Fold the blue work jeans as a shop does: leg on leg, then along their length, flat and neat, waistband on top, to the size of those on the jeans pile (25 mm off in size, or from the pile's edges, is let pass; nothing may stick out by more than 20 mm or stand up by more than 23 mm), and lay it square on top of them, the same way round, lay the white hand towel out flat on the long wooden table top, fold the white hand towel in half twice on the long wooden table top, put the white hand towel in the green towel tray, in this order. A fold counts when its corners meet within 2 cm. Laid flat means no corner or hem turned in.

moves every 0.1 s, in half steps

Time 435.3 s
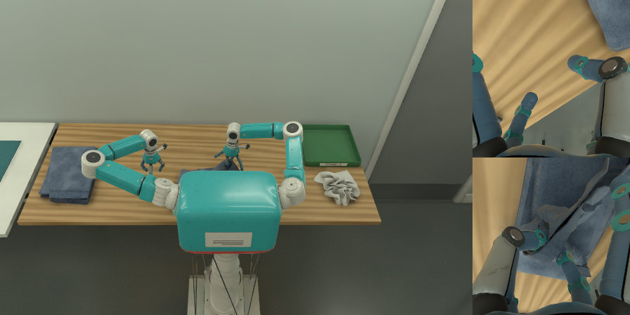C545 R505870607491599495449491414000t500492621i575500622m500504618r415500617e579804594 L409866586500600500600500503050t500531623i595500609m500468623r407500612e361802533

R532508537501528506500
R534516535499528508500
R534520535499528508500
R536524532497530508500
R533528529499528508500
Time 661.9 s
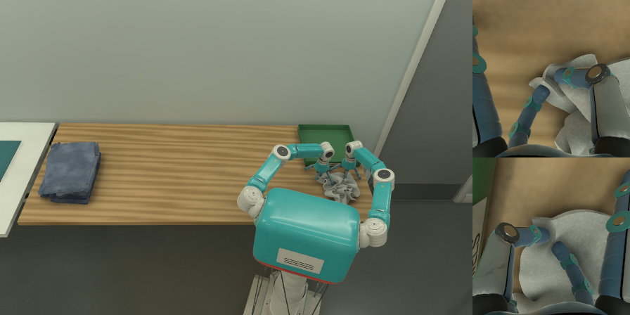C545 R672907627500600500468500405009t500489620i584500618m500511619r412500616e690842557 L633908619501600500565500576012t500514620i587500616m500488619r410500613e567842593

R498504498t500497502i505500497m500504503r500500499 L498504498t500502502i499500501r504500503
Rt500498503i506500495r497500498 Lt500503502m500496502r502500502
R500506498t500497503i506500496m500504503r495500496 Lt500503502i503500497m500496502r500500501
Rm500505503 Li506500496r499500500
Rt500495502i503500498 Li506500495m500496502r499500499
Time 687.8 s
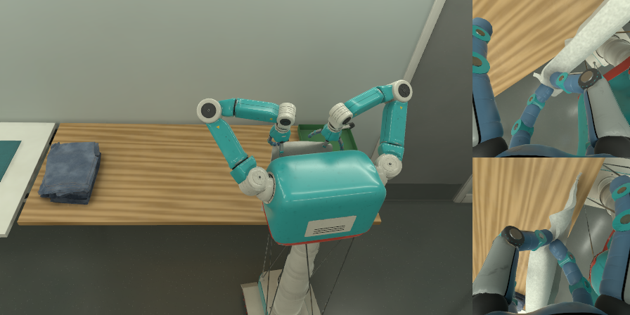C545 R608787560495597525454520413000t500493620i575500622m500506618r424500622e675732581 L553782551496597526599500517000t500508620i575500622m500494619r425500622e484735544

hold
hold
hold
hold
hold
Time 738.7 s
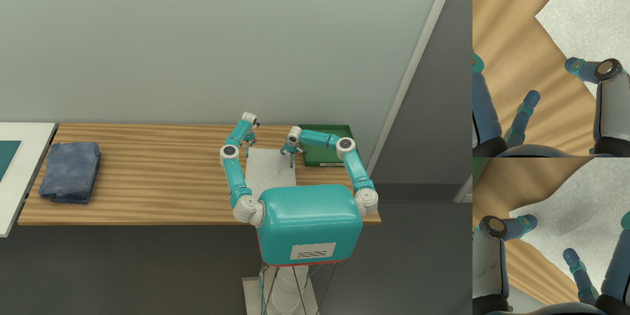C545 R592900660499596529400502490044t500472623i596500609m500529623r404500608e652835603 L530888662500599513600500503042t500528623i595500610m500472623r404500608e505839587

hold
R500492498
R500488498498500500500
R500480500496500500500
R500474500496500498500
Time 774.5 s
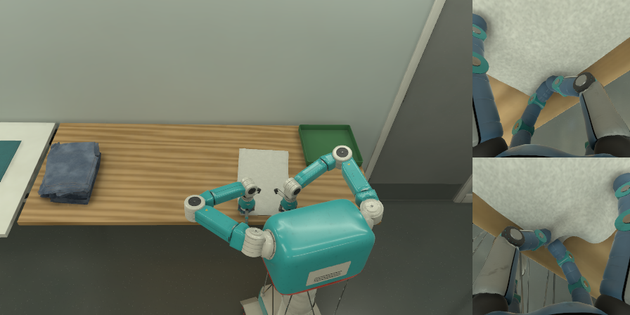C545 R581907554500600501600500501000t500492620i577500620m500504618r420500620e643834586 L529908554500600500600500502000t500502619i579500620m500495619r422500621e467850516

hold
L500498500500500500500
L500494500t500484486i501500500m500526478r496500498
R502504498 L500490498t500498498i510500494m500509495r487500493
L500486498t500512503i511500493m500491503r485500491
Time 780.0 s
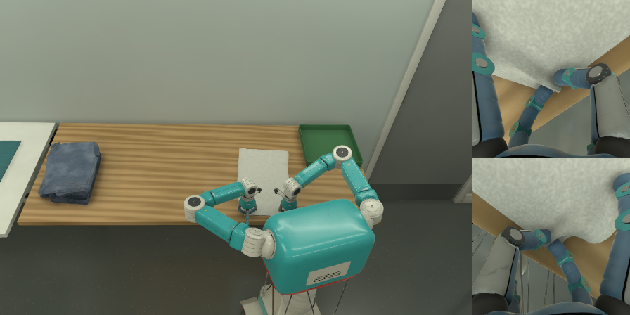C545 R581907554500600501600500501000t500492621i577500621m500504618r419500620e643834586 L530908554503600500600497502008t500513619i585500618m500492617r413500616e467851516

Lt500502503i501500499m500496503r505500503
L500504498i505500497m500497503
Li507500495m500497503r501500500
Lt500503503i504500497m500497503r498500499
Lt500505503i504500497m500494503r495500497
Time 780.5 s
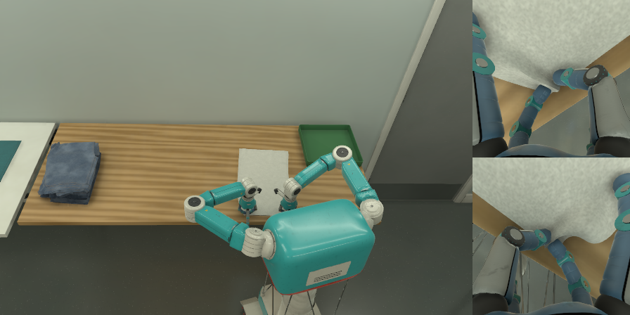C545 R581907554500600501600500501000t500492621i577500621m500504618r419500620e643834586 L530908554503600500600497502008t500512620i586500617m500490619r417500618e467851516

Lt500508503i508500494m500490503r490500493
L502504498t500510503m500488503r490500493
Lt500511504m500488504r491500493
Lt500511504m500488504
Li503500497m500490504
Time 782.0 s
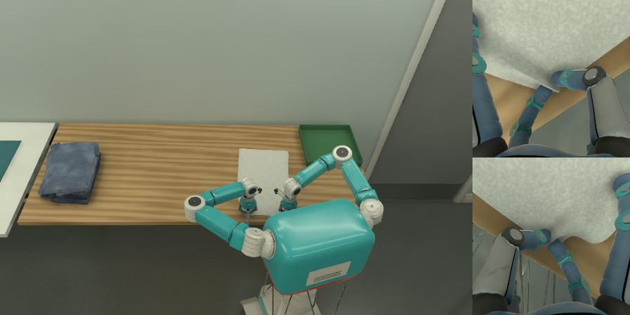C545 R581907554500600501600500501000t500492621i577500621m500504618r419500620e643834586 L531908554503600500600497502004t500510619i585500617m500492617r414500617e468851516

Lt500502502m500498502r506500503
Li499500501m500498502r504500502
Lt500503502i504500498m500497502r498500499
L502504500t500506504i515500489m500493504r484500489
Lt500500501i512500491m500500501r486500490
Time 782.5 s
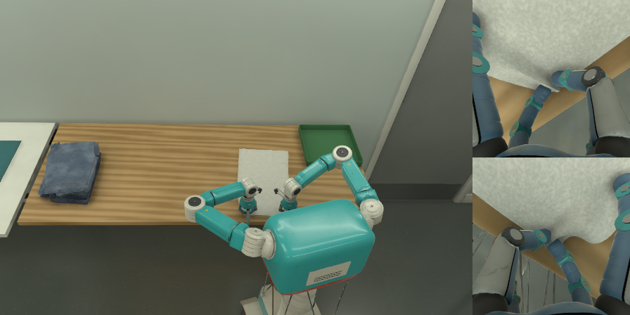C545 R581907554500600501600500501000t500492621i577500621m500504618r419500620e643834586 L531908554503600500600497502006t500510620i586500616m500490619r415500617e468851516

L502504498t500495498i504500497m500509496r495500496
Lt500491495i495500504m500515491r505500503
L502504498t500489494i495500504m500517489r505500504
Lt500484490i495500504m500523483r506500504
Lt500482487i495500504m500527478r506500504
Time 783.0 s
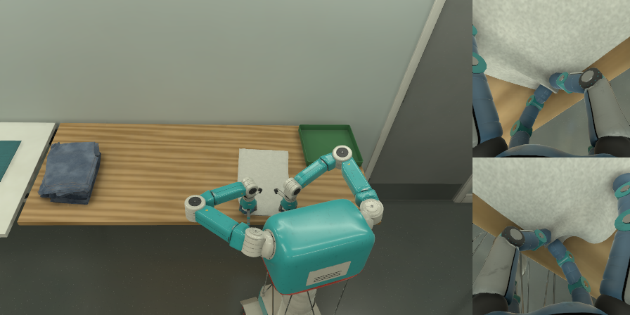C545 R581907554500600501600500501000t500492621i577500621m500504618r418500620e643834586 L531908554503600500600497502000t500506619i588500615m500492619r413500615e468851516

L504504498t500479484m500531472r506500503
Lt500479483i498500501m500531471r506500503
Lr506500503
Li499500500
L502504498i497500502r503500502
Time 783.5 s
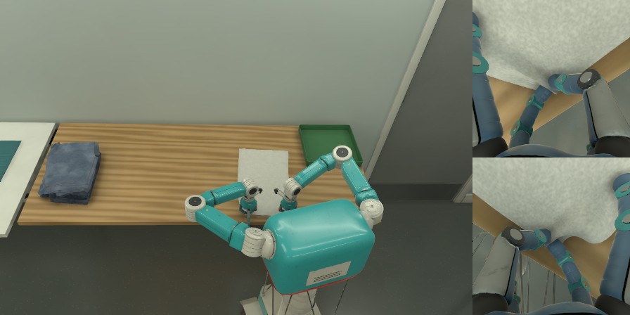C545 R581907554500600501600500501000t500492621i577500621m500504618r418500620e643834586 L531908554503600500600497502000t500505618i585500617m500493618r421500620e468851516

Li495500503r503500502
hold
Li497500502
hold
Li498500501
Li499500500
hold
Li497500501
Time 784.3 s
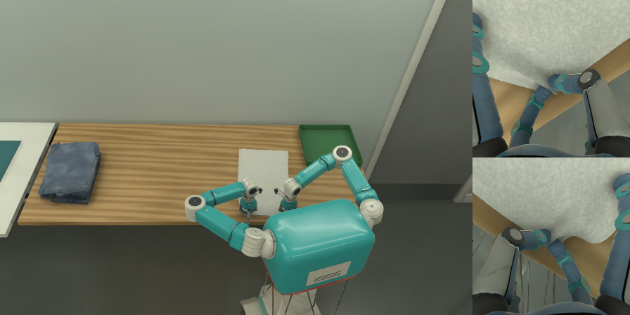C545 R581907554500600501600500501000t500492621i577500621m500504618r418500619e643834586 L531908554503600500600497502000t500505618i583500618m500493618r424500622e468851516

R502498498 L502498498i495500502
R502490498498498500500 L502490498i495500503
R502476498 L502476496500498502500i494500503m500531470
R504462498500498500500 L500462496500498504500t500479482
R504452496500498500500 L500450496m500531470
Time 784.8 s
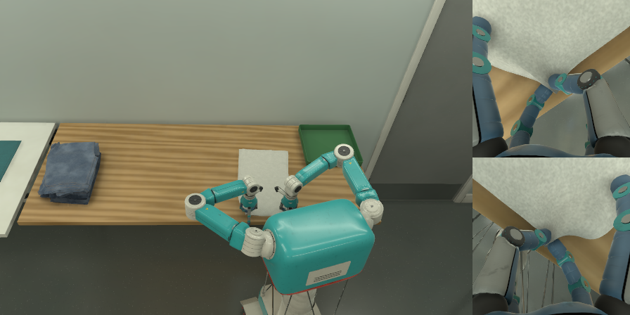C545 R581901554500600500600500503000t500492621i576500621m500504618r418500619e644831586 L531903553501600500600499503000t500505619i576500622m500493619r424500622e468849517

R502446498 L500444496498498502500
R500440498500498500500 L500440496
R500442498 L502440496
R500442496 L502442496
R500442498 L502440496
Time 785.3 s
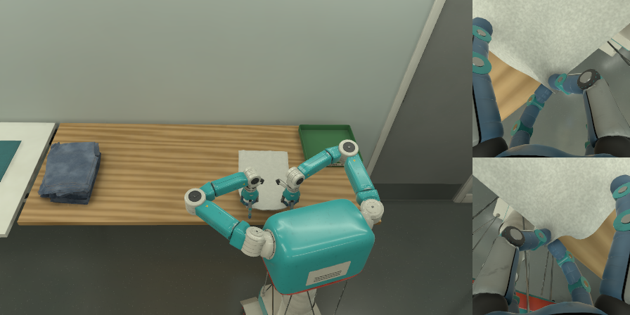C545 R581886554500600500600500504000t500492621i575500621m500504618r418500619e646823585 L531888553500600500600500503000t500505619i575500622m500493619r424500622e468841517

R500442498 L500440496
R500442498 L502440496
R500442496 L502442496
R502442498 L500442496
R500442498 L500442496
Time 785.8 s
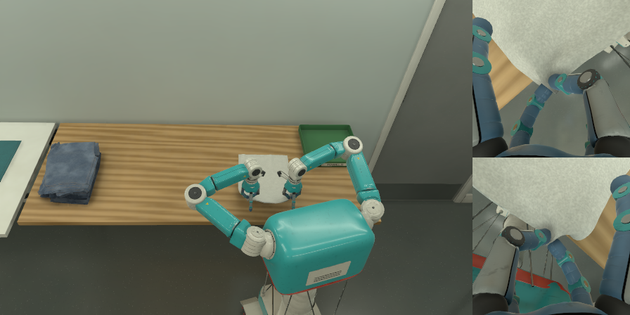C545 R582871554500600500600500504000t500492621i575500621m500504618r417500619e648815583 L531872552500600500600500503000t500505619i575500622m500493619r424500622e469832517

R500442498 L502440496
R500442496 L502440496e506464497
R500442498 L502442496e505454491
R502442498 L502442496e507450489
R502442498 L502442496e507458491
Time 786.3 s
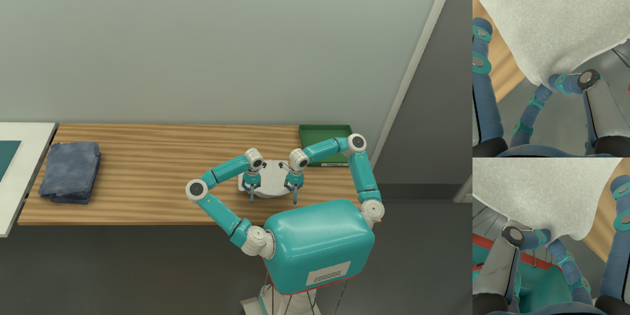C545 R582856553500600500600500504000t500492621i575500621m500504618r417500619e649808580 L531857552500600500600500504000t500505619i575500622m500493619r424500622e471822516

R500444498 L500442498e507458489
R498446498 L500446498e509456487
R500456498 L500454496e509466491
R502464498 L502464498e506480495
R500474498 L502474498e506484497
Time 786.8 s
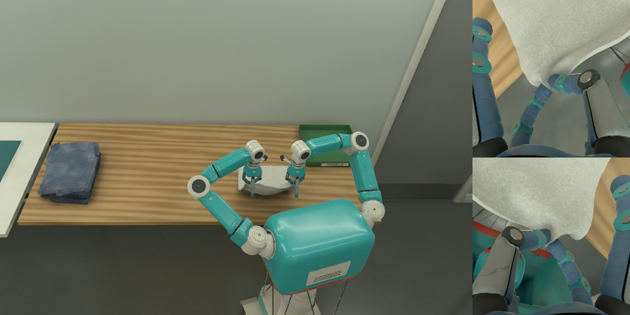C545 R581844553500600500600500504000t500492621i575500621m500504618r417500619e649802577 L531845552500600500600500504000t500505619i575500622m500493619r424500622e473812514

R500482498 L500482498e503484494
R500490498 L500488498
hold
hold
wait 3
R502492498 L500494496
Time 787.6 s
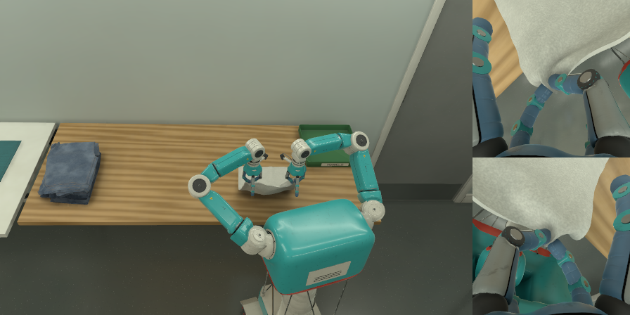C545 R581843553500600500600500504000t500492621i575500621m500504618r417500619e649801577 L531844551500600499600500504000t500505619i575500622m500493619r424500622e474810513

R504488496 L499490494
R503482492500502500500 L499482492
R505478491 L501478492
R505476491 L499476490500502500500e503484490
R505474491 L499476490e503480486
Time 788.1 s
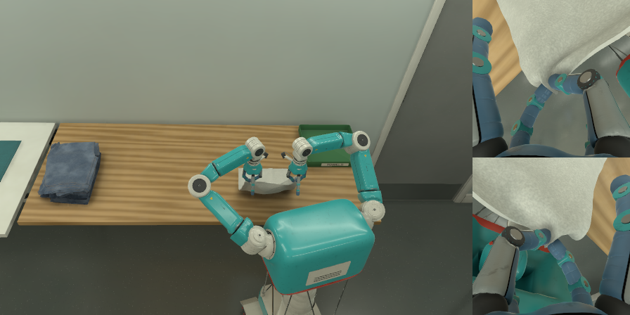C545 R582839552500600499600500503000t500492621i575500621m500504618r417500619e650799576 L531840550500600499600500503000t500505619i575500622m500493619r424500622e474808511

R505476493 L499476492e503480488
R506480495 L499478494e503482490
R506484495 L498484496
R504486496 L498488496502500500500
hold
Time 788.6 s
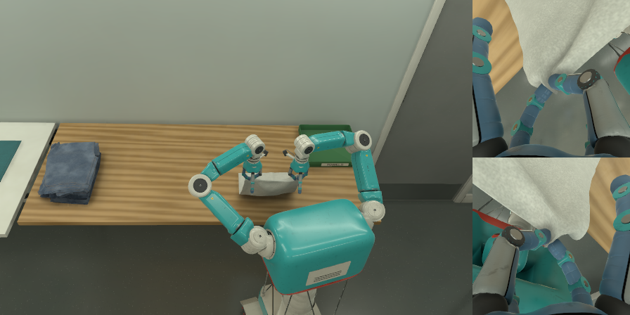C545 R583834551500600499600500503000t500492621i575500621m500504618r417500619e650797575 L530836549500600500600500503000t500505619i575500622m500493619r424500622e474804509

R502496500 L502494498
R502500502 L502500502
R500506504 L501506506
R499512508 L499512508
R499516512 L499516510
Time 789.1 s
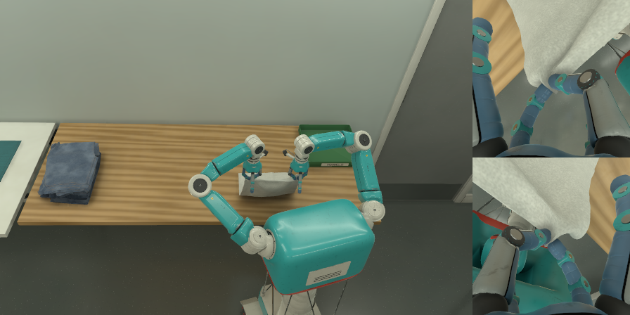C545 R583835552500600499600500503000t500492621i575500621m500504618r417500619e651798575 L530837550500600500600500503000t500505619i575500622m500493619r424500622e474805510

R501520514 L499520514
R502524516 L500522518
R500526518 L500524520
R500526520 L500526520
R500526522 L500526522
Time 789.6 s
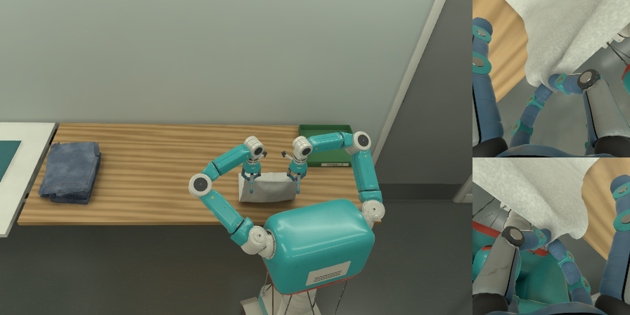C545 R583843557500600499600500503000t500492621i575500621m500504618r417500619e652802578 L530844555500600500600500503000t500505619i575500622m500493619r424500622e474808513

R500524522 L498524522
R500524522e507508505 L498524522
R500520522e507508505 L498522522
R501518524 L501518524
R501520526 L501518526
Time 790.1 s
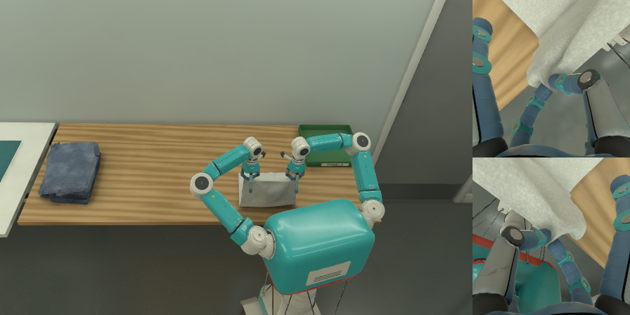C545 R583849564500600499600500503000t500492621i575500621m500504618r417500619e653806580 L530851562500600500600500503000t500505619i575500622m500493619r424500622e475812517

R499518530 L499518530
R499516532 L497518530
R500518534 L499518532
R500518534 L500518534
R498518536 L498518536
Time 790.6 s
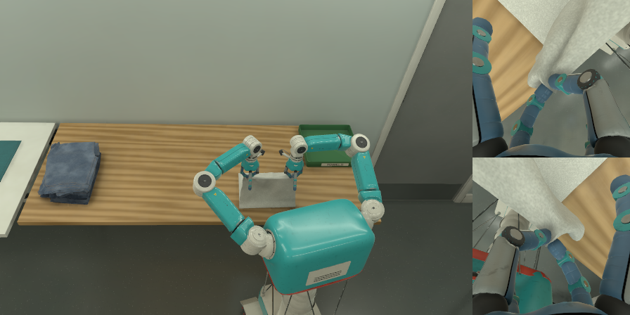C545 R583855573500600499600500503000t500492621i575500621m500504618r417500619e654810582 L530856571500600500600500503000t500505619i575500622m500493619r424500622e478815522

R498518536 L498518538
R500518536 L500518538
R500520538 L500518536
R500520538 L500518536
R500520536 L498518536
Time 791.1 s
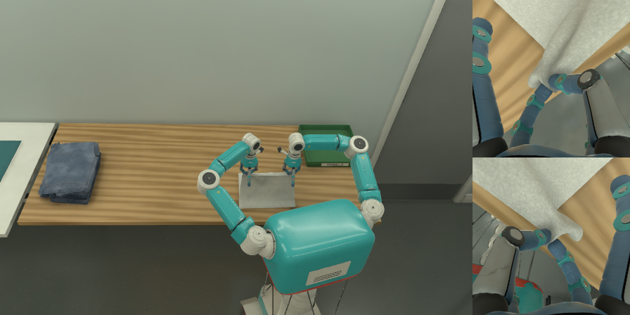C545 R582860583500600499600500503000t500492621i575500621m500504618r417500619e655815584 L529862581500600500600500503000t500505619i575500622m500493619r424500622e483819527

R499520532 L500520534
R499520532 L499522532
R499520532 L499522532
R499522530 L499522532
R499522530 L499522530
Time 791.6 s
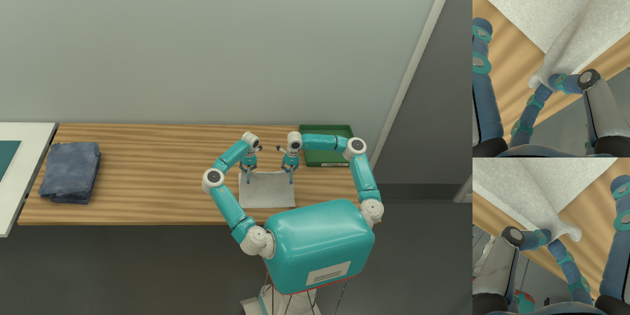C545 R582867593500600499600500503000t500492621i575500621m500504618r417500619e654820586 L529869592500600500600500503000t500505619i575500622m500493619r424500622e487823533

R499522530 L499522528
R499524530 L499522528
R499524530502500500500 L499524530
R501524528 L499526530
R501524528 L499526528
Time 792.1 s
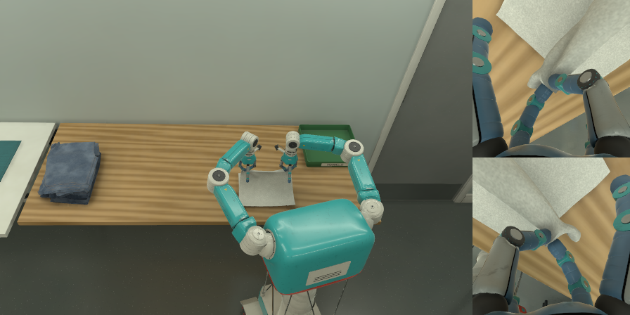C545 R582874601500600500600500503000t500492621i575500621m500504618r417500619e653824587 L529875599500600500600500503000t500505619i575500622m500493619r424500622e493828537

R499524526 L499524526
R499524524 L499522524
R500520520 L500518520
R502514516 L500514516
R501508510 L501510510
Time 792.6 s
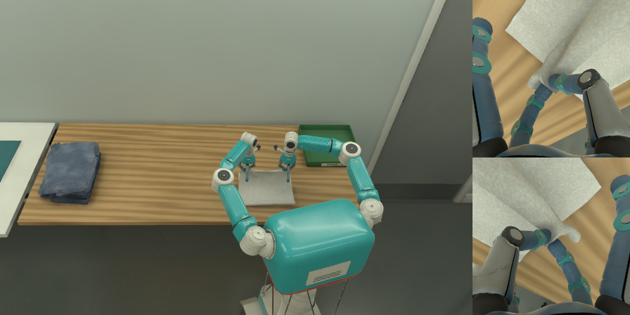C545 R582881608500600500600500503000t500492621i575500621m500504618r417500619e651828587 L528882607500600501600500503000t500505619i575500622m500493619r424500622e498831541

R501506506 L501506506
hold
R500498500
hold
L500496498
hold
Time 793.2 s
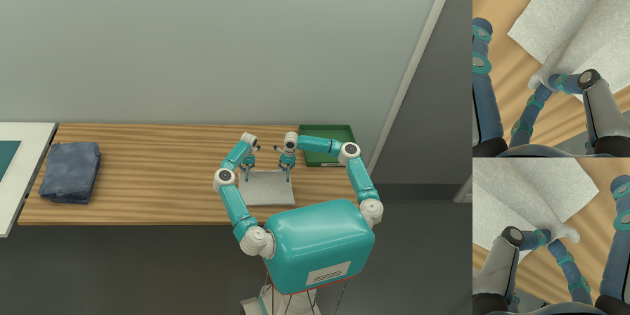C545 R581882610500600500600500503000t500492621i575500621m500504618r417500619e651829587 L528883608500600501600500503000t500505619i575500622m500493619r424500622e499832541

hold
R501492492 L501492494498500500500
R503488486498500500500 L501486488
R502482480496500500500 L502480478496500500500
R501476472496500498500 L501476470496500500500
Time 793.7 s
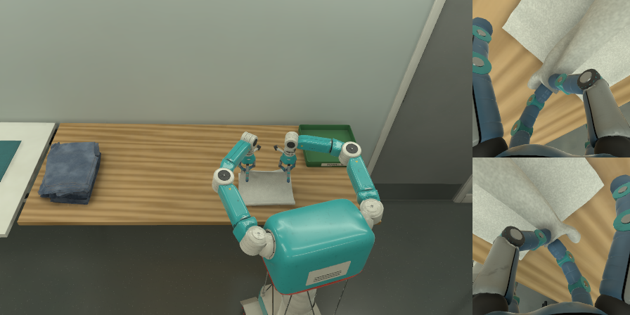C545 R582880606500600498600500503000t500492621i575500621m500504618r417500619e652828587 L529881604500600498600500503000t500505619i575500622m500493619r424500622e498831540

R502470464494500499500 L500470464494500501500
R502466458494500501500 L502466458494498501500
R503464455494500501500 L504464457494498501500
R503466455492500499500 L502466458492500499500e482476484
R502468458492500499500 L502468458492500499500
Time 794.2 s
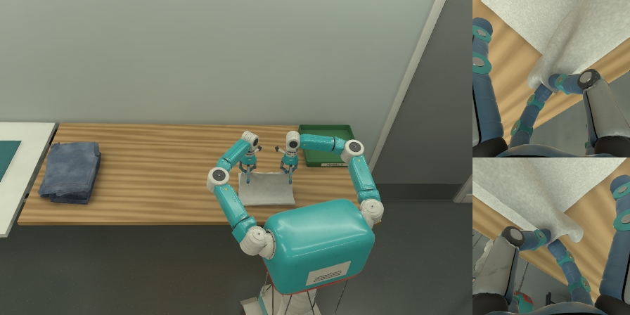C545 R582872595501600492600500503000t500492621i575500621m500504618r417500619e653824587 L529873594500600492600500503000t500505619i575500622m500493619r424500622e492826536

R502468458494500501500 L502468458492500501500
R502470458494500501500 L504468457492500501500
R504472457492500499500 L504470457492500499500
R502472458492500499500 L502472458492500499500
R502472458494500499500 L502472458492500499500
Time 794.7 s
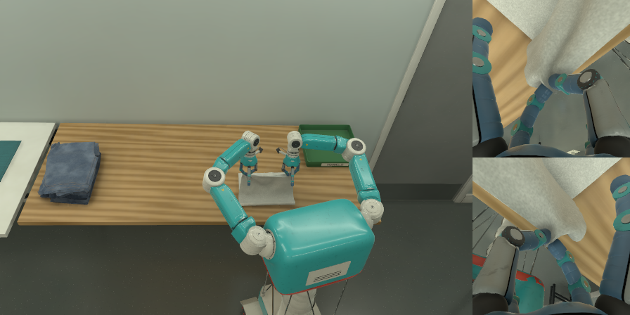C545 R582864584501599486600500503000t500492621i575500621m500504618r417500619e654821586 L529865582500599485600500503000t500505619i575500622m500493619r424500622e488821532

R503472455494500501500 L501472456494500501500e486476481
R503472453492500501500 L503472453494500501500e488466477
R501472450492500499500e499482494 L503470451492500499500e485470475
R501472450492500499500 L503472449492500499500
R501472450492500499500 L503474449492500499500
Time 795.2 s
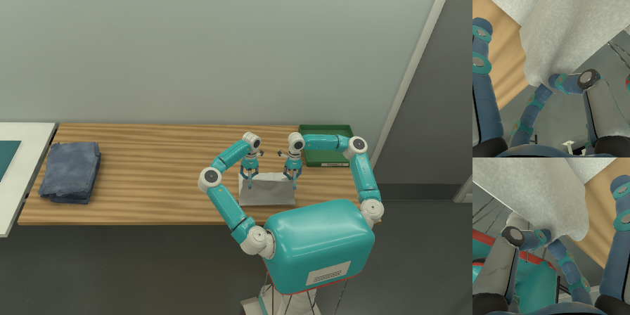C545 R583858572501598480600500503000t500492621i575500621m500504618r417500619e654816585 L529859571500598480600500503000t500506619i575500622m500493619r424500622e484815526

R503474453492500501500 L503474451492500501500m500531470
R503476455492500501500 L503474455492500501500e492478481
R502478460492500499500 L502478460492500499500e496470478
R502482466492500499500 L500482466492500499500
R501484472492500501500 L501484474492500499500
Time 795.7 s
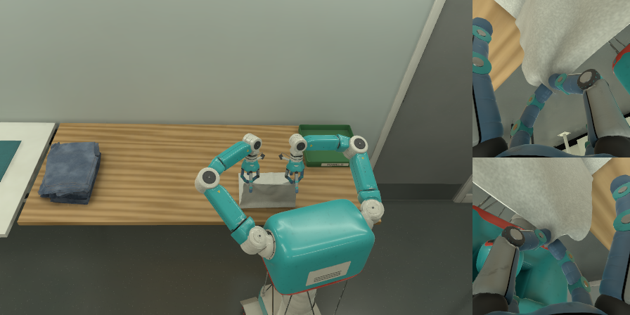C545 R583852561501596472600500504000t500492621i575500621m500504618r417500619e653814584 L530853559501596472600500503000t500506619i575500622m500493619r424500622e481809521

R500488482492500501500 L502488482492500499500
R501494490494500499500 L501494490492500501500
R502502496494500499500 L502502496492500501500
R500510502492500501500 L500508498492500501500
R501518506492500501500 L500516500494500499500
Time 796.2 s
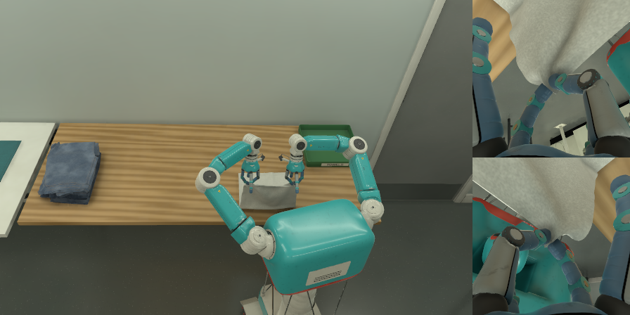C545 R583853559501594465600500504000t500492621i575500621m500504618r417500619e653816584 L530854557501594465600501503000t500506619i575500622m500493619r424500622e482810522

R501522508494500499500 L500524504494500499500
R499526512494500499500 L501528506494500501500
R500530516494500501500 L501530508494500501500
R502528516494500501500 L501526508494500501500
R501522514 L501522506496500500500
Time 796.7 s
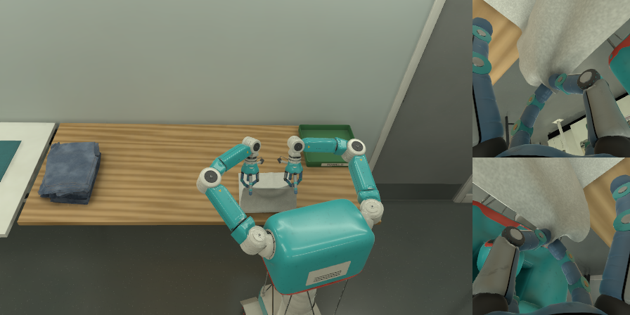C545 R583861563502592460600500504000t500492621i575500621m500504618r417500619e654822586 L530862559501592460600501503000t500506619i575500622m500494619r424500622e483814525

R501516510498500500500 L500516504
R501510506 L500510502498500500500
R500504502 L500504502
hold
hold
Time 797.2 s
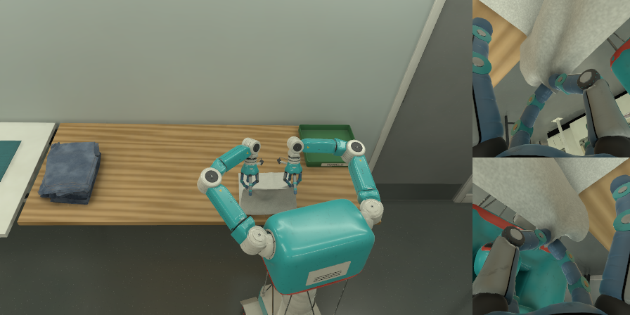C545 R583863565501591459600500504000t500492621i575500621m500504618r417500619e654825587 L530864560501591459600501503000t500506619i575500622m500494619r424500622e483816527

hold
hold
hold
hold
hold
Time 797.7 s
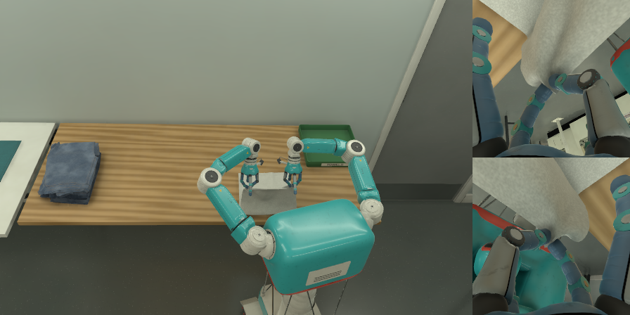C545 R583863565501591459600500504000t500492621i575500621m500504618r417500619e654825587 L530864560501591459600501503000t500506619i575500622m500494619r424500622e483816527

hold
B502500499
B511500495
B526500489
B538499482
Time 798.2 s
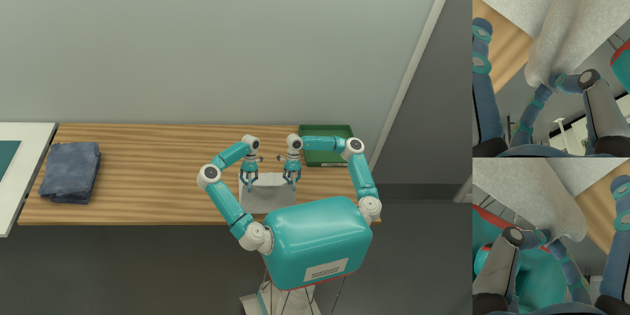C545 R582863572501592460600500502000t500492621i575500621m500504618r417500619e654824592 L529864568500591459600501502000t500506619i575500622m500494619r424500622e482816533

B542499479
B537499482
R501494492500500500500 B525498493
R501494492
hold
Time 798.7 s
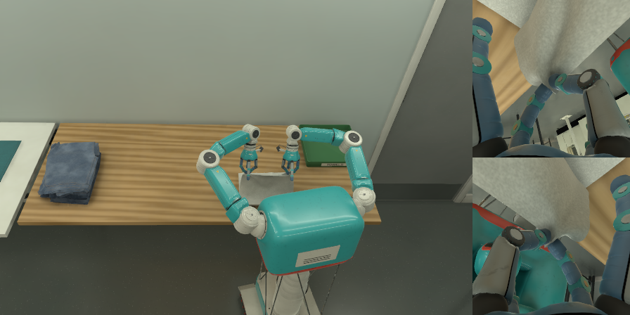C545 R582863586499591459600500497000t500492621i575500621m500504618r417500619e655824603 L529864584498591459600501497000t500506619i575500622m500494619r424500622e480816554

hold
hold
hold
hold
hold
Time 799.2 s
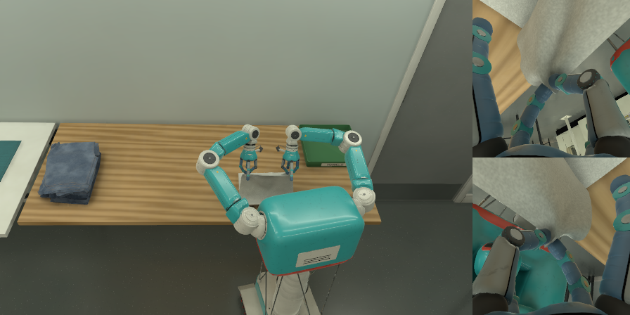C545 R582863586499591459600500498000t500492621i575500621m500504618r417500619e654825604 L529864584498591459600501497000t500506619i575500622m500494619r424500622e480816554

hold
hold
hold
B500500500
hold
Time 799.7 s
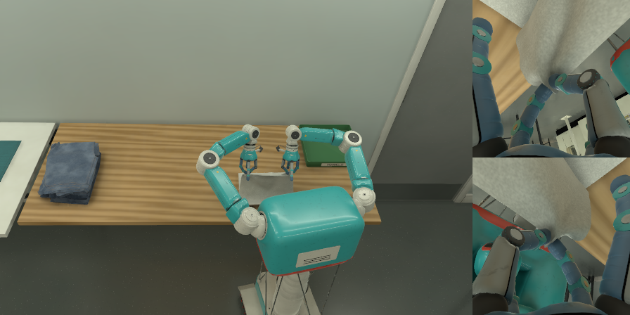C545 R582863586499591459600500498000t500492621i575500621m500504618r417500619e654825604 L529864584498591459600501497000t500506619i575500622m500494619r424500622e480816554

hold
hold
hold
hold
R501496492 L501496492
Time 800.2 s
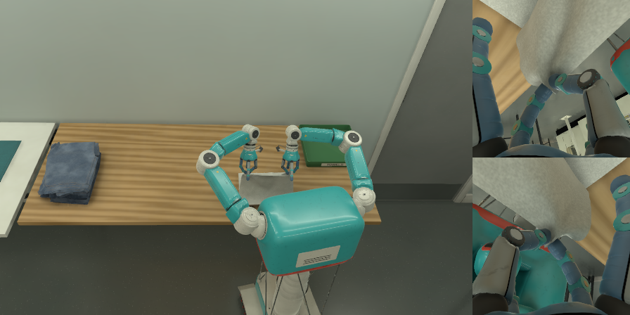C545 R582863586499591459600500498000t500492621i575500621m500504618r417500619e654825604 L529864584498591459600501497000t500506619i575500622m500494619r424500622e480816554

R501494486 L500492484e497484490
R502490478500498500500 L501490476500498500500e494476485
R503488472 L503488470e490478481
R502488466498498500500 L502488464498498500500
R502488464498498500500 L502490462498496500500
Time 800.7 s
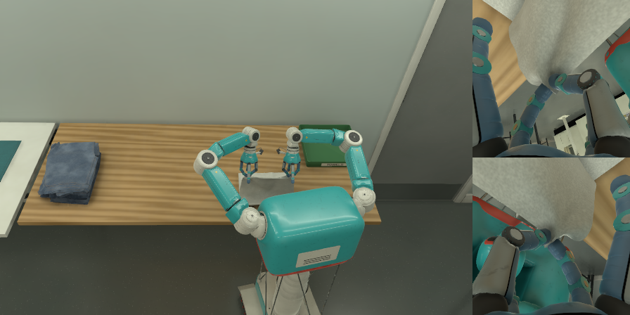C545 R582861579500591458600500499000t500492621i575500621m500504618r417500619e654823603 L529862577499591458600501499000t500506619i575500622m500494619r424500622e478812550

R502490466498496500500 L502490464
R501492472498496500500 L503492468498498498500
R501494476 L503494474498498498500
R502494482498498500500 L502494480498496500500
R503496486498496500500 L502494484498496500500
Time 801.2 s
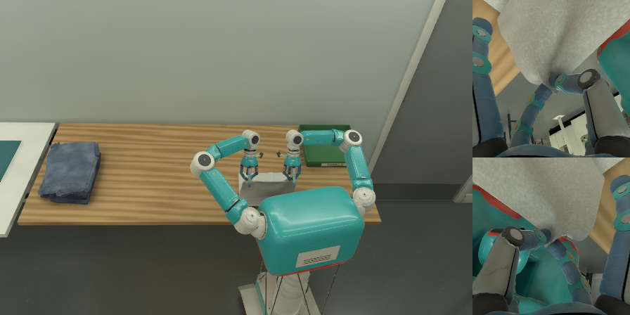C545 R583860573501590457600500502000t500492621i575500621m500504618r417500619e654823603 L529861570500590456600500502000t500506619i575500622m500494619r424500622e475811546

R501498490498496500500 L503496488
R500500496496498500500 L500500496498498500500
R500502502m500470470 L500504504
R501508510496500500500 L501508510496500498500
R500514516 L499512514496500498500
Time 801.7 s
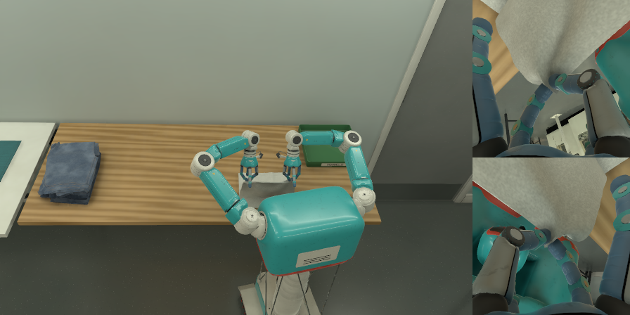C545 R583862574501589454600500504000t500492621i575500621m500504618r417500619e654824604 L530863570502589454600500503000t500506619i575500622m500494618r424500622e475812547

R500518520496500498500 L498518520496500500500
R498520522 L499522524496500500500
R499524526496500500500 L501524526
R501524528496500500500 L499524526498500500500
R501524528 L499524526496500500500
